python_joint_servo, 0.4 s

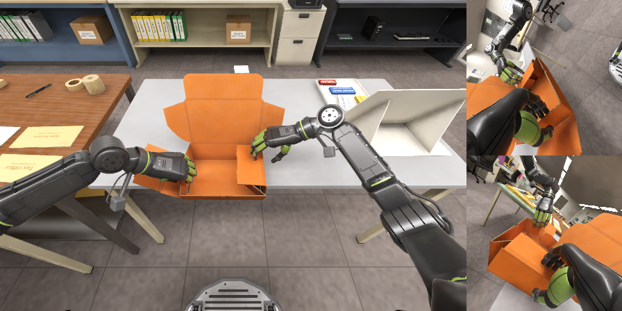R joints 43 30 -34 81 94 -78 -64, 500 -104 871, 2 31 -95, 1 95 31, 51, tips 15 14 124, 21 79 125, 4 81 126, -12 80 121, -28 82 109. L joints 43 59 -55 118 77 -53 -46, 423 159 860, 35 0 -94, -4 100 -1, 22, tips 15 -28 124, 21 -65 125, 4 -65 125, -12 -66 121, -28 -67 109. Torso joints 399. Base. Head 0 50. Camera 97 0 1364, 64 0 -77, 0 -100 0
right.servo_j([0.750, 0.528, -0.596, 1.416, 1.639, -1.369, -1.112])
right.gripper.move(0.051)
right.move_thumb(0.015, 0.014, 0.124)
right.move_index(0.021, 0.079, 0.125)
right.move_middle(0.004, 0.081, 0.126)
right.move_ring(-0.012, 0.080, 0.121)
right.move_little(-0.028, 0.082, 0.109)
left.servo_j([0.746, 1.024, -0.961, 2.067, 1.338, -0.924, -0.804])
left.gripper.move(0.022)
left.move_thumb(0.015, -0.028, 0.124)
left.move_index(0.021, -0.065, 0.125)
left.move_middle(0.004, -0.065, 0.125)
left.move_ring(-0.012, -0.066, 0.121)
left.move_little(-0.028, -0.067, 0.109)
torso.move(0.399)
base.move(0.000, 0.000, 0.000)
head.move(0.000, 0.874)

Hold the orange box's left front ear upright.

right.servo_j([0.749, 0.525, -0.609, 1.405, 1.622, -1.368, -1.110])
right.gripper.move(0.049)
right.move_middle(0.004, 0.078, 0.126)
left.servo_j([0.746, 1.023, -0.961, 2.065, 1.339, -0.925, -0.806])
left.gripper.move(0.010)
left.move_thumb(0.015, -0.033, 0.124)
left.move_index(0.021, -0.058, 0.125)
left.move_middle(0.004, -0.056, 0.125)
left.move_ring(-0.012, -0.059, 0.121)
left.move_little(-0.028, -0.057, 0.109)
head.move(0.002, 0.873)
